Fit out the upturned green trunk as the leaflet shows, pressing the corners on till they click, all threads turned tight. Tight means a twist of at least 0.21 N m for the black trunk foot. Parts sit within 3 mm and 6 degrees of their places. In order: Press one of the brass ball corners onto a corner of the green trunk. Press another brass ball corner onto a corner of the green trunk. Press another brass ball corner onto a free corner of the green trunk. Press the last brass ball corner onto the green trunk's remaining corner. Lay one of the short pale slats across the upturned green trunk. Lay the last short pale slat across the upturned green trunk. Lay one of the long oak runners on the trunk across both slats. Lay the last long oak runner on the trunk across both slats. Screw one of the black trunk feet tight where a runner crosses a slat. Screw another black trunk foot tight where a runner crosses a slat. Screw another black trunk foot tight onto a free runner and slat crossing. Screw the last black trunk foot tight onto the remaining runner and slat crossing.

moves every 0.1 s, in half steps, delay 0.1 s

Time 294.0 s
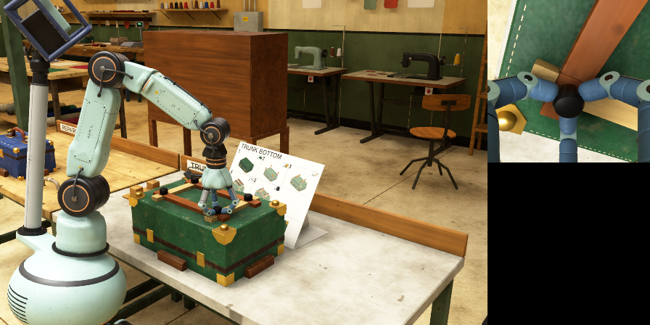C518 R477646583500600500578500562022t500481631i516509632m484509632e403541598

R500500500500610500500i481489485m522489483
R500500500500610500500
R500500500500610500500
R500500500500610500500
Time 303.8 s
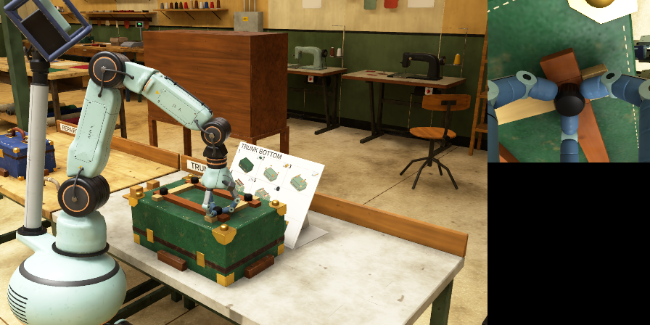C518 R477646583500600500400500499025t500479632i519510633m483511633e404542598

R500500500502416499500t500494500i506504499m493504499
R500500500502400499500i503503500
R499500498500398500500t500499501m498500501
R500500500500400500500
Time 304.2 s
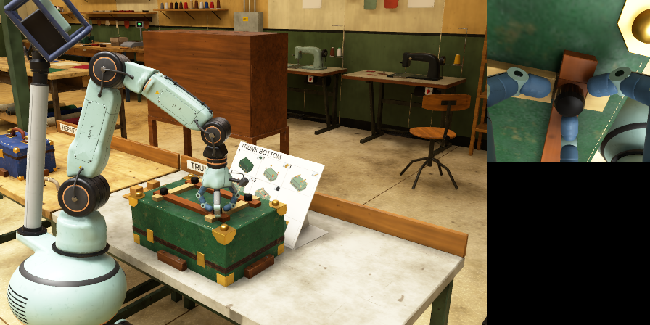C518 R478645583500600500426500433039t500473632i524513632m476515632e403542598

R500500500502398499500
R500500500502398499500
R500500500500398500500
R500500500500398500500
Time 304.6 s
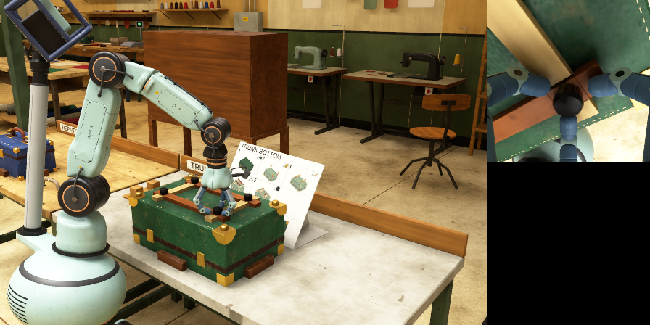C518 R478646583500600500494500400039t500472633i524514632m476514633e403541598

R500500500500400500500
R500500500500398500500
R500500500502398499500
R500500500502398499500
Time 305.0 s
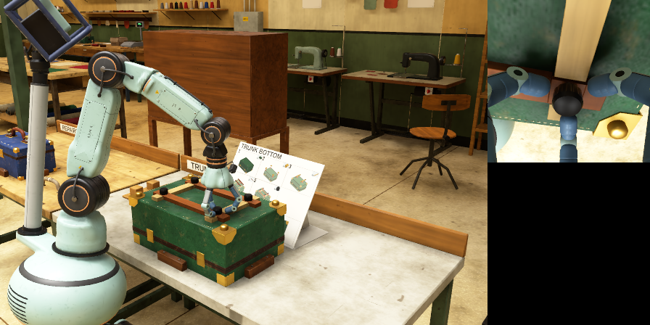C518 R478645583500600500558500419039t500472633i524514632m476514633e403541598

R500500500500400500500
R500500500500398500500
R500500500500398500500
R500500500500398500500
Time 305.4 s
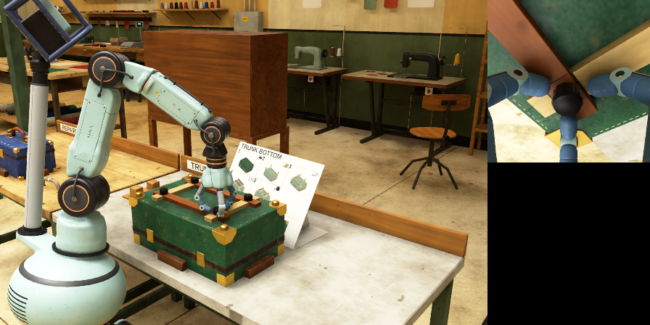C518 R478645583500600500599500483039t500472633i524514632m476514633e403541598

R500500500500400500500
R500500500500400500500
R500500500500398500500
R500500500501400502500
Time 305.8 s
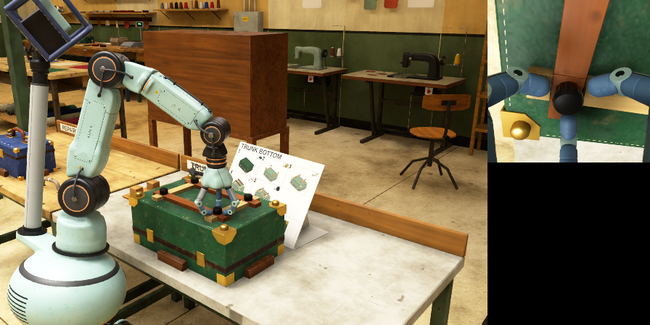C518 R477645583500600500577500564039t500472633i524514632m476514633e403541598

R500500500501406502500
R500500500500440500500
hold
R500500500500496500500
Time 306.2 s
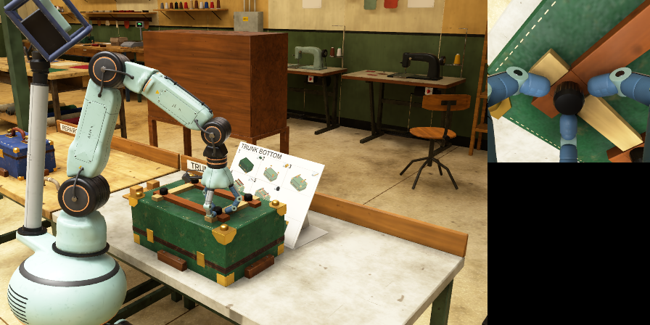C518 R477645583500600500541500591039t500472633i524514632m476514633e403541598

hold
hold
R500500500500502500500t500506500i495498501m505497500
R500500500500504500500i490495501
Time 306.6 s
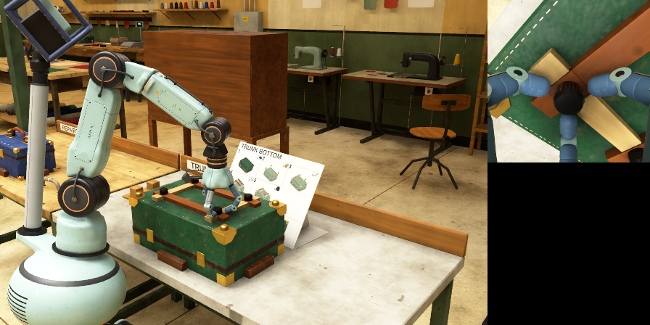C518 R478645583500600500540500592039t500473633i524514632m476513633e404542598

R500500500500506500500i491495500m505497499
R500500500500514500500t500503499i495497499m505497499
R500500500500546500500i500500499m505497500
R500500500500580500500t500498499i498499498m501500499
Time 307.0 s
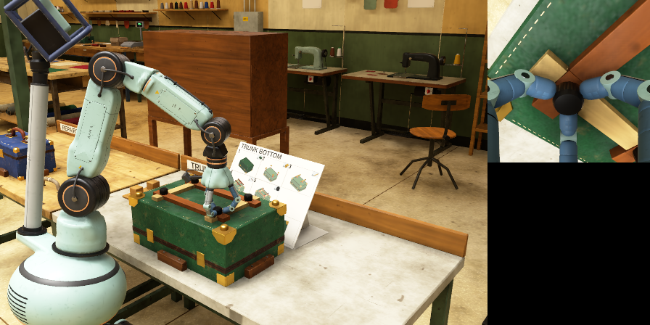C518 R477645583500600500556500583025t500479633i518510633m483510633e403541598

R500500500500596500500t500507495i485492490m512493491
R500500500498598501500t500517489i474486478m522487480
R499500498498598501500t500523484i470483469m527483471
R499500498500600500500t500521485i471484471m527484473
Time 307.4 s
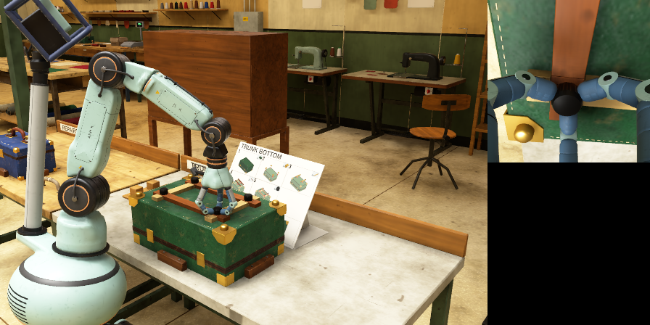C518 R478646584500600500594500533022t500480631i515509632m484509632e403542598

R499500498500598500500t500520486i473483473m527486474
R499498498500598500500t500518487i475483476m527487476
R499500498499598498500t500517488i477484478m525488478
R499500498499598498500t500516489i478485480m524488480
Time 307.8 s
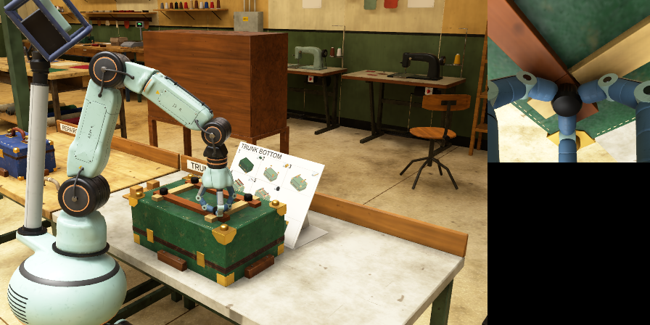C518 R478646583500600500592500460021t500480631i514510632m483508632e404542598

R499500498500596500500t500514491i480486482m522489482
R500500500500598500500t500513491i481486483m521490483
R498500501498600501500t500513492i482487484m521491484
R498500501498598501500t500512492i482487485m520491484
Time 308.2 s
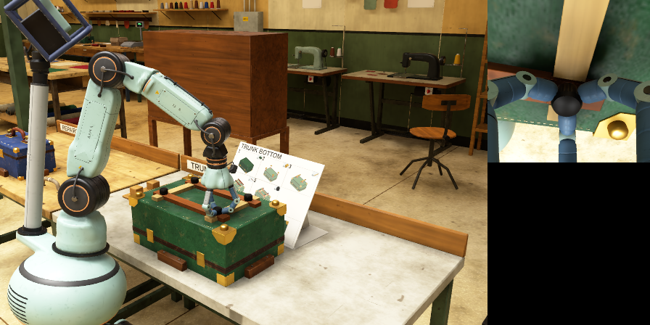C518 R478646583500600500531500405021t500480631i514510632m483508632e403541598

R501500502500588500500i482487485
R501500502500578500500
R501500502500568500500
R501500502500560500500
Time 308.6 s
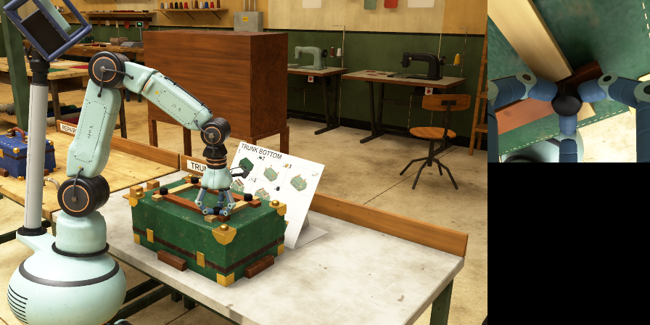C518 R477646583500600500471500404022t500480631i515509632m484510632e403541598

R501500502500550500500
R502500501500544500500
R502500501500538500500t500513492i478490483m518486483
R503500503500532500500
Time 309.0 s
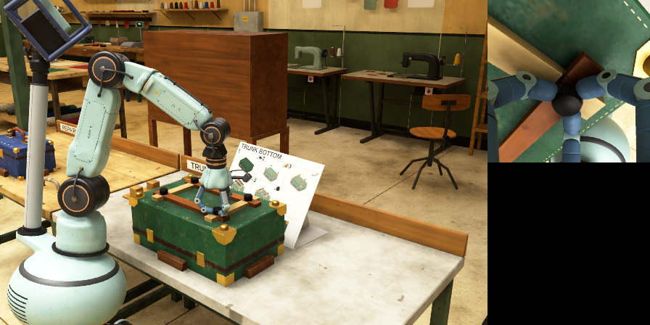C518 R477646583500600500443500418022t500480631i517506632m486513632e403541598

R503500503500518500500
Ri477493484m516482483
hold
Ri477495484m515481483
R502500501500506500500
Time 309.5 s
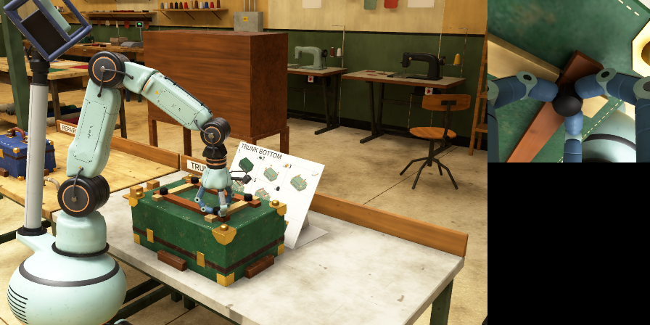C518 R477646583500600500434500424022t500480631i517505632m486514632e403541598

R502500501500532500500
R502500501500554500500t500512493i477495485m514480484
R502500501500540500500
hold
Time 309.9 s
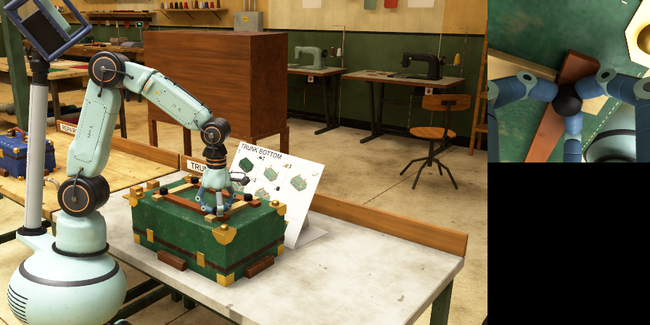C518 R477646583500600500418500443022t500480631i517505632m486514632e404542598

Ri477497485m514479483
hold
R503500503500506500500
R503500503500528500500i477498485m514478483
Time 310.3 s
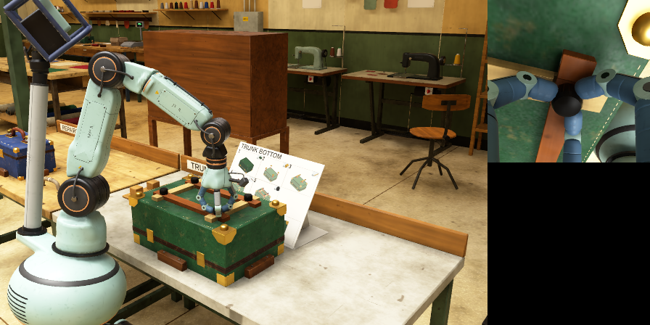C518 R477646583500600500416500445022t500480631i517506632m486513632e404542598

R503500503500544500500
R502500501500532500500
R502500501500514500500i476499485m513478482
hold
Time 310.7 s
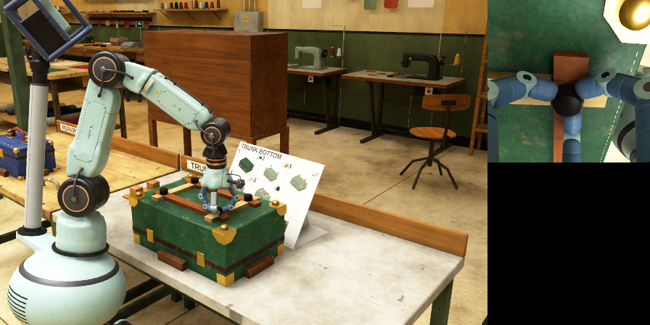C518 R477646583500600500406500465022t500480631i517506632m485513632e404542598

hold
Rt500509495i481497489m513484487
Rt500503498i493499497m505494496
Rt500499500i501500500m500501500
Rt500497500i503502500m497502500
Rt500495500i504503500m495502500
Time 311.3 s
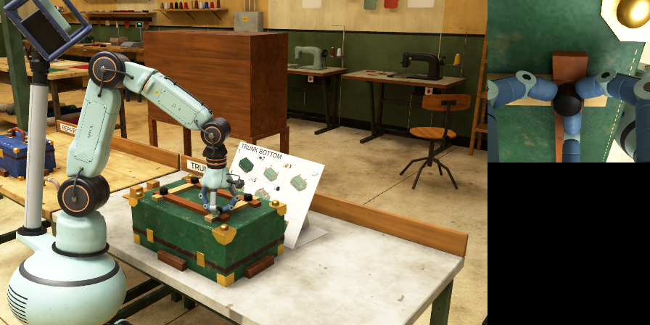C518 R477646583500600500406500466024t500479632i518506633m485514632e404542598

Rt500489501i510509500m489503500
Rt500493501i508508500m491502501
Ri505506500m494501501
R500486500m498499500
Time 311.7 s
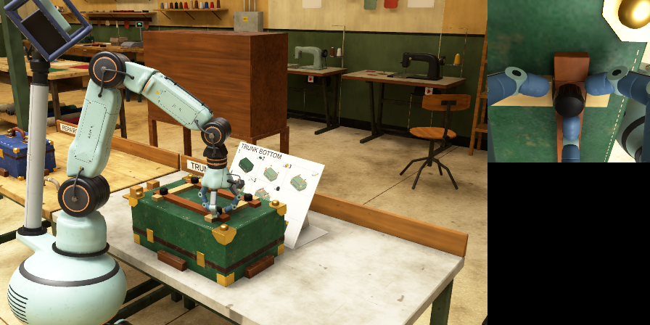C518 R477646583500600500406500466043t500470632i526514633m475516633e404542598

R500462500
R502454501500490500500
R503460503500476500500i499500500
R507472509500466500500
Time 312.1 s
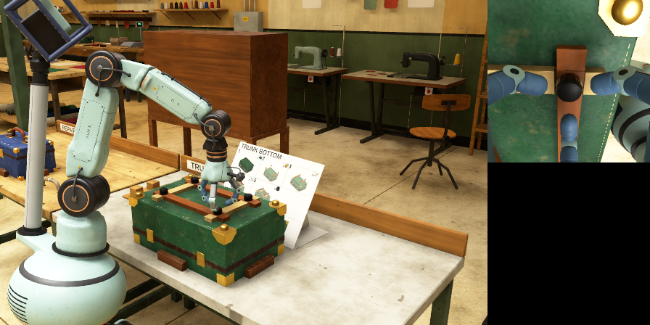C518 R478639583500600500407500463044t500470633i527515633m474515632e401541598

R511484511500462500500
R514490515500462500500
R515494517500464500500
R515498517500464500500
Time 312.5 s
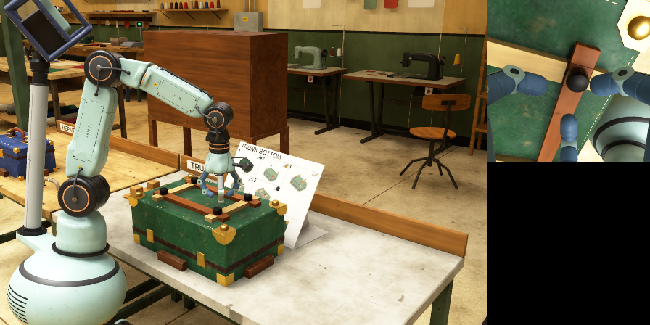C518 R480635586500600500421500439044t500470633i526515633m474515632e401541598

R515502519500462500500
R515502519502462499500
R517500516502464499500
R517502516500464500500
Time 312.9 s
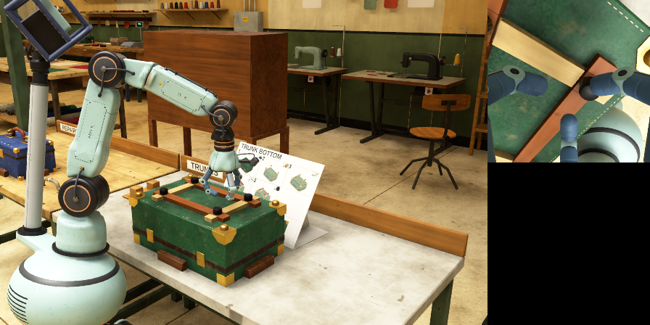C518 R484635590500600500444500417044t500470633i526515633m474515632e404542599

R515502517500462500500
R515502519500462500500
R515502519500464500500
R517502516502464499500
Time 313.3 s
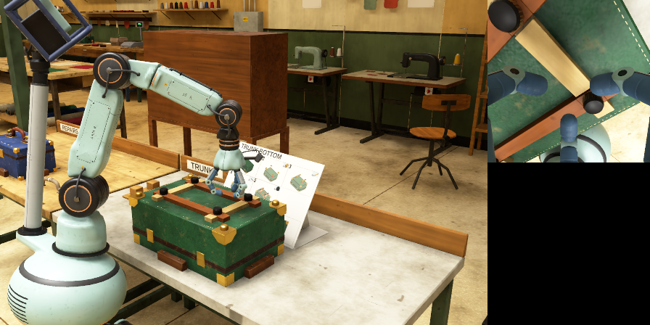C518 R487635594500600499470499405044t500470633i526515633m474515632e407543599

R515502517502464499500
R515500519500464500500
R515500519500462500500
R515502517500462500500
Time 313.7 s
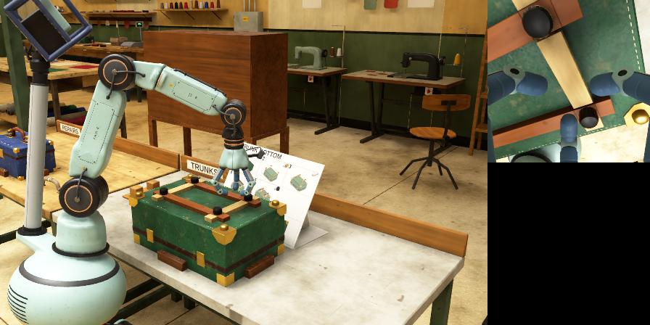C518 R490635597500600500494500400044t500470633i526515633m474515632e409544599

R515500517502464499500
R515498519502464499500
R515500519500464500500
R517500516500462500500
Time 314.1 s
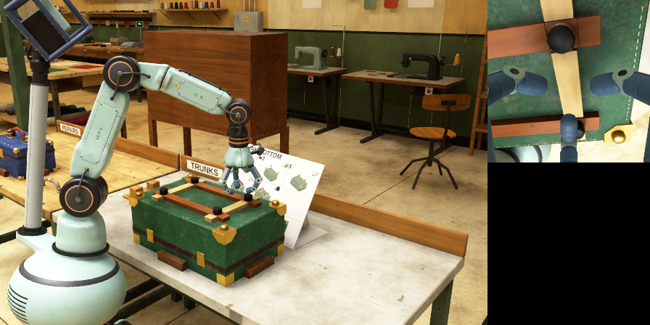C518 R494635601500600500523500403044t500470633i526515633m474515632e412545600

R517500516500462500500
R515498517500464500500
R515498519500464500500
R517498518502464499500
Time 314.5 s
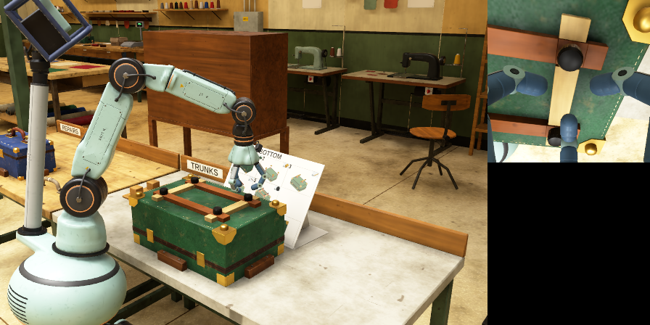C518 R498635606500600500553500415044t500470633i526515633m474515632e416547601

R517498518502464499500
R514496515500474500500
R506498507500490500500
R501500502
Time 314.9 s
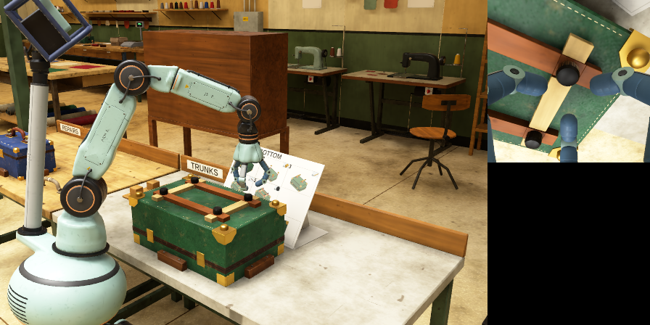C518 R501634609500600500570500429044t500470633i526515633m474515632e418548602

hold
hold
R498516501t500503499i497499499m502499499
R496530499t500507497i492495496m508495496
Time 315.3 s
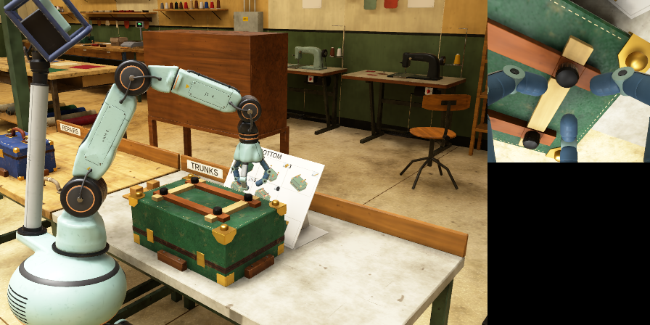C518 R501634609500600500570500429044t500470633i526515633m474515632e418548602

R496538499t500504499i497498498m503498499
R496540499t500507498i492495496m508495496
R498534501t500498502i503502502m497501502
R500524500
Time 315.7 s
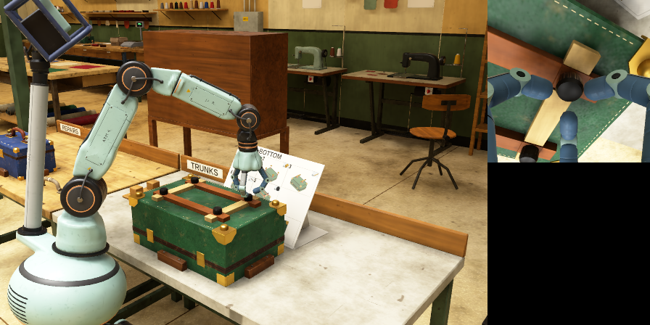C518 R500643609500600500570500429029t500477630i519511629m481511629e420549602

R500512500i505503503
R500504500
hold
hold
Rt500506500i495497500m505498501
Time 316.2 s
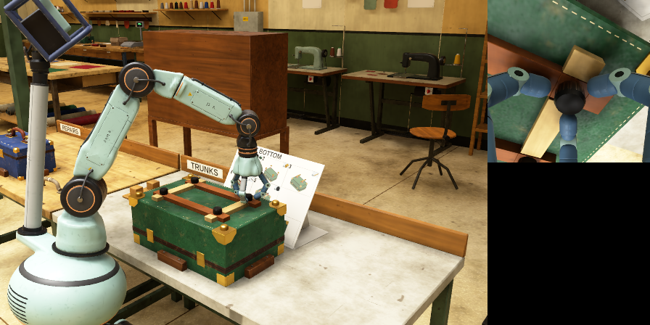C518 R500645609500600500570500429038t500473633i524514632m476513632e421549602

Ri491495500m509495501
R500500500500502500500i494496500m506497500
R500500500500504500500t500503500i496497500m505497500
R500500500500506500500t500498500i499499499m501500499
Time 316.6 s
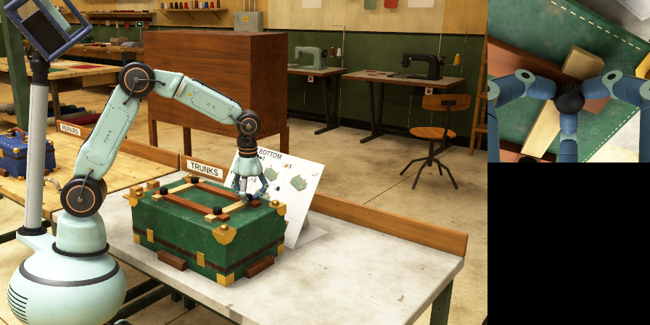C518 R500645609500600500570500428026t500478633i519511633m483510633e421549602

R500500500500510500500t500507495i486492491m513493491
R500500500500536500500t500516488i476487480m523487480
R500500500500564500500i477487480
R498498501498576501500t500514491i477489482m520488483
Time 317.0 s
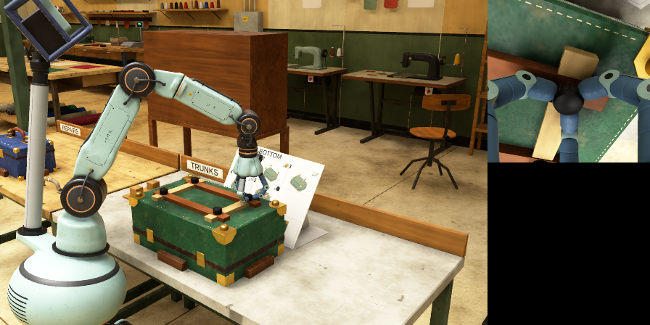C518 R500646609500600500553500415022t500480631i518508632m486510631e421549602

R501498502498572501500m518486483
R501498502500546500500t500516489i473492479m519484481
Ri471493478m519481479
R502500499500504500500i471495478m517480480
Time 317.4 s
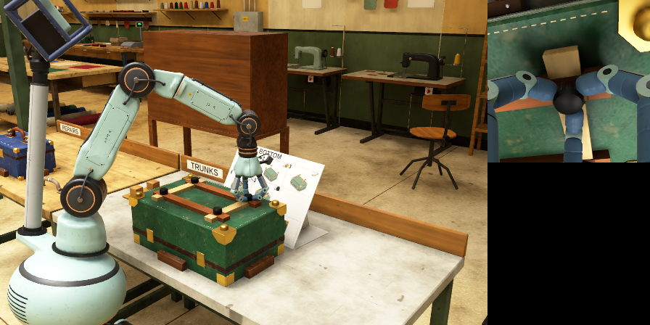C518 R500646609500600500515500401023t500480632i521504632m489513632e421549603

Rt500515490i472496480m516480482
Rt500511493i478494486m515486487
Rt500504498i492499497m505494497
Rt500499500i501500500m499500500
Rt500497500i503502500m497502500
Rt500495500i505503500m495503500
R500500500t500489500i507509500m487504500
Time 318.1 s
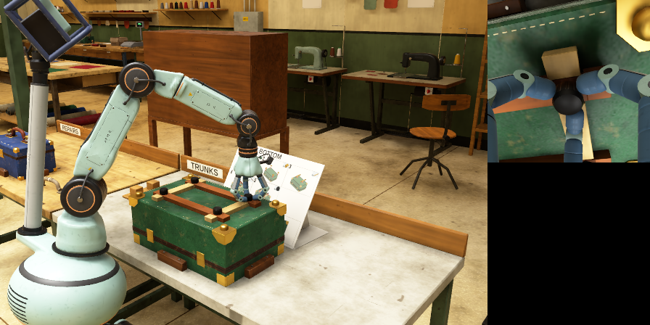C518 R500645609500600500514500401029t500476632i523505632m486515632e421549603

Rt500492500i505508500m488502500
Rt500496500i502507500m491500500
hold
R500488500t500497506i510508513m488505513
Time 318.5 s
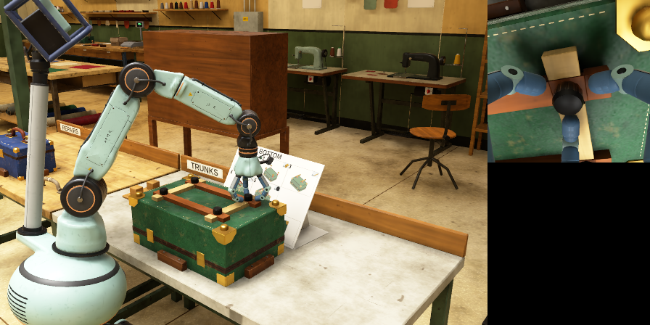C518 R500645609500600500514500401045t500469632i527513633m475516632e421549603

R500466500t500483513i517511512m479511514
R506446507503500495500t500469513i526516511m474514511
R517434518509500487500m481510504
R521436540513500480500
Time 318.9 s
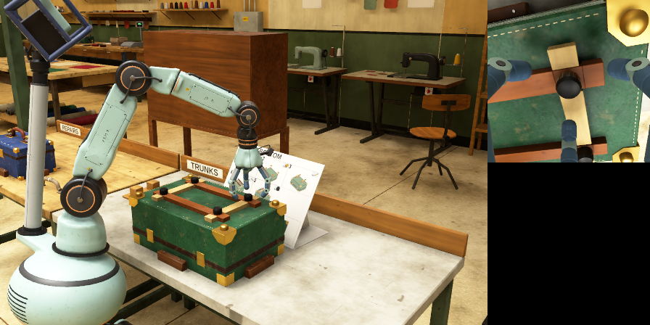C518 R502635611504600503514502401100t500442647i551529647m449529647e417547602

R513450569516500475500
R493464587519500472500t500498499
R470472587519500472500
R450474582519500472500t500499500
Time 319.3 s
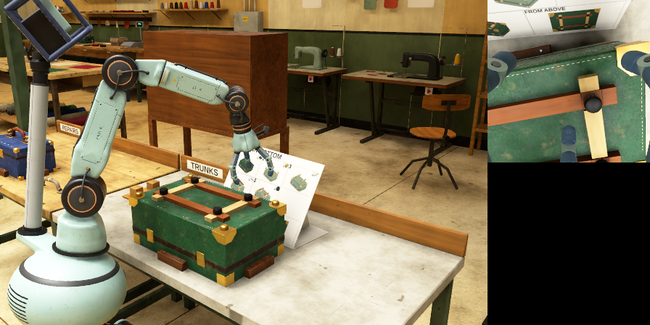C518 R501626629524596516515512402109t500437646i555531647m446531647e405543602

R436474576519500472500
R425472566519500472500
R420470555519498472500
R414470542520498474500
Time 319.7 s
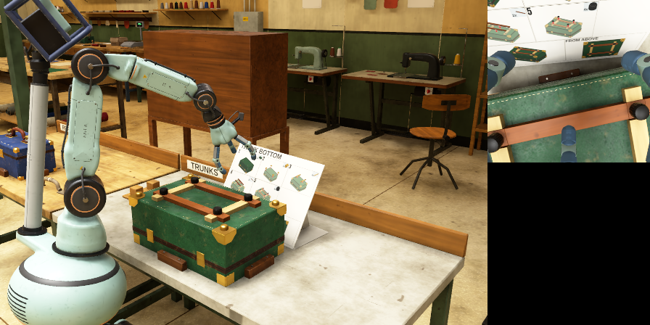C518 R488620642542587527519521404110t500436647i555531647m446531647e388539599

R412470526520500474500
R420472512517500479500
R437478499510498485500
R460486497506498492500
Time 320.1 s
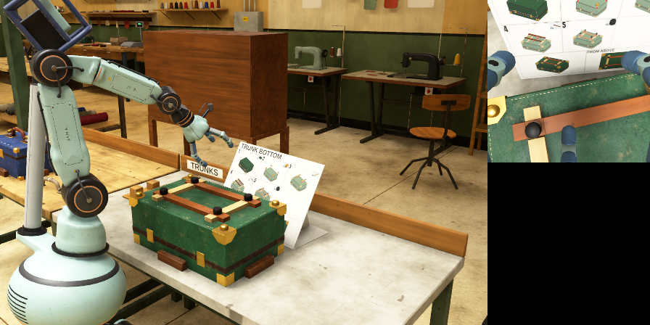C518 R469613647558572539524530408110t500436647i555531647m446531647e362539583

R483494498503500497500
hold
hold
hold
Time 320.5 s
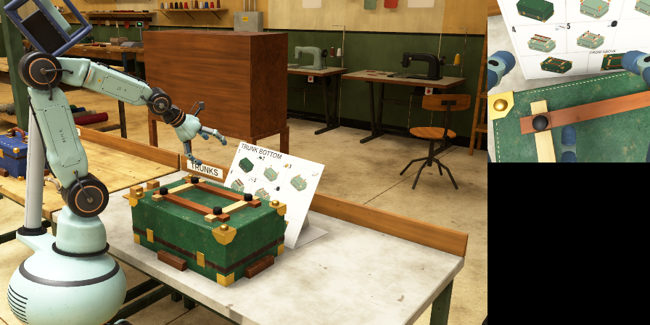C518 R467612647559570540525531408110t500436647i555531647m446531647e360539581

hold
hold
hold
hold
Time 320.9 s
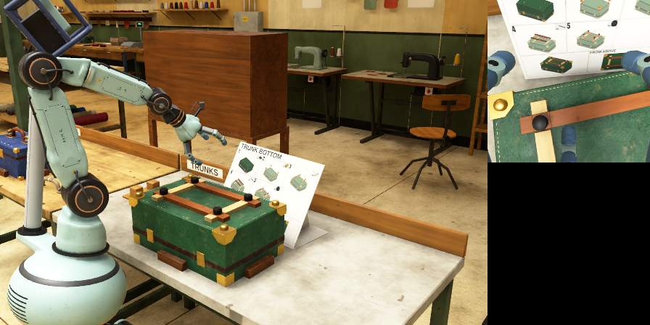C518 R467612647559571540525531408110t500436647i555531647m446531647e360539581

hold
hold
hold
hold
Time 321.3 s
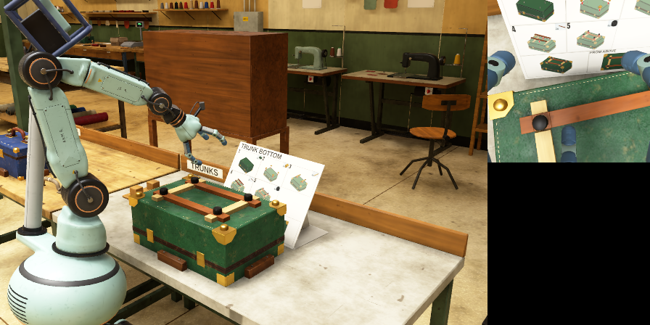C518 R467612647559571540525531408110t500436647i555531647m446531647e360539581

done
